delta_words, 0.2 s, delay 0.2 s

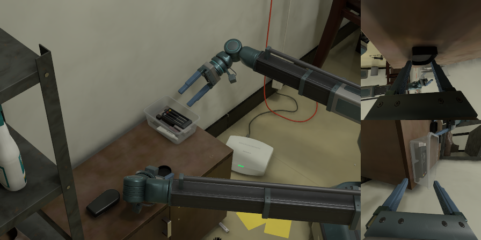R 33 1369 1537, -71 42 -57, -38 -90 -19, 70. L -45 1410 1220, 30 59 75, -93 0 37, 51. Camera 1817, 1 69 72, 100 -1 0

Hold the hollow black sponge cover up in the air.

R right 0 L right 0 close 11
